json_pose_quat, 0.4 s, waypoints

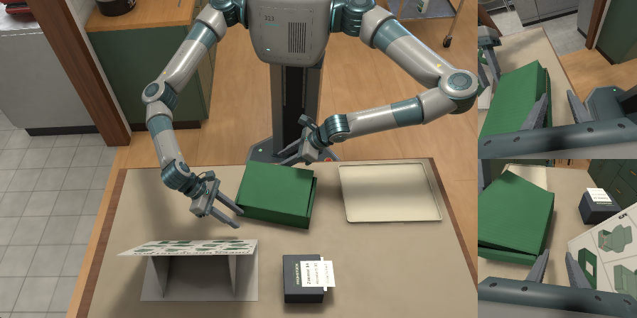R 746 -32 68, -2 64 -76, 100 3 0, 41. L 513 63 107, 3 -67 -74, -100 -3 0, 49. Base. Camera 1316 251 1138, -58 -25 -77, -28 96 -10
{"right": {"position": [0.746, -0.032, 0.068], "rotation": [0.246, -0.655, -0.674, -0.239], "gripper": 0.041}, "left": {"position": [0.513, 0.063, 0.107], "rotation": [0.250, 0.671, -0.648, 0.260], "gripper": 0.049}, "base": [0.000, 0.000, 0.000]}

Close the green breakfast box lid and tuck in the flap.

{"right": {"position": [0.734, -0.031, 0.146], "rotation": [0.244, -0.652, -0.678, -0.237], "gripper": 0.001}, "left": {"position": [0.515, 0.064, 0.106], "rotation": [0.249, 0.671, -0.649, 0.258], "gripper": 0.050}, "base": [0.000, 0.001, 0.001]}
